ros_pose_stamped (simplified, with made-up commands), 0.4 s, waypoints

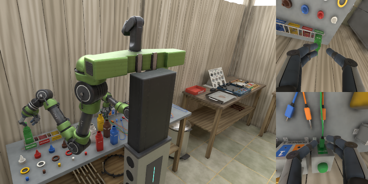R 626 -165 62, 6 15 -99, -15 98 14, 23, tips 0 -21 145, 12 19 146, -12 19 146. L 482 460 271, 43 12 -90, -20 98 3, 22, tips 0 20 145, 12 -19 147, -12 -19 147. Base. Camera -655 574 902, 70 -61 -38, -64 -76 5
right_pose: {position: {x: 0.6260, y: -0.1645, z: 0.0625}, orientation: {x: -0.072, y: 0.994, z: 0.072, w: 0.033}}
right_gripper: {position: 0.0228}
right_thumb: {thumb_x: 0.0000, thumb_y: -0.0206, thumb_z: 0.1454}
right_index: {index_x: 0.0115, index_y: 0.0193, index_z: 0.1464}
right_middle: {middle_x: -0.0115, middle_y: 0.0193, middle_z: 0.1465}
left_pose: {position: {x: 0.4817, y: 0.4603, z: 0.2710}, orientation: {x: -0.092, y: 0.970, z: 0.039, w: 0.223}}
left_gripper: {position: 0.0219}
left_thumb: {thumb_x: 0.0000, thumb_y: 0.0200, thumb_z: 0.1454}
left_index: {index_x: 0.0115, index_y: -0.0190, index_z: 0.1465}
left_middle: {middle_x: -0.0115, middle_y: -0.0190, middle_z: 0.1465}
base: {forward: 0.0000, left: 0.0000, turn_left: 0.000}

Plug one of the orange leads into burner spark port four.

right_pose: {position: {x: 0.6129, y: -0.1665, z: 0.0873}, orientation: {x: -0.072, y: 0.994, z: 0.072, w: 0.033}}
right_gripper: {position: 0.0232}
right_thumb: {thumb_x: 0.0000, thumb_y: -0.0212, thumb_z: 0.1459}
right_index: {index_x: 0.0115, index_y: 0.0194, index_z: 0.1463}
right_middle: {middle_x: -0.0115, middle_y: 0.0201, middle_z: 0.1472}
left_pose: {position: {x: 0.4815, y: 0.4603, z: 0.2711}, orientation: {x: -0.092, y: 0.970, z: 0.039, w: 0.223}}
left_gripper: {position: 0.0222}
left_thumb: {thumb_x: 0.0000, thumb_y: 0.0203, thumb_z: 0.1455}
left_index: {index_x: 0.0115, index_y: -0.0193, index_z: 0.1466}
left_middle: {middle_x: -0.0115, middle_y: -0.0193, middle_z: 0.1466}
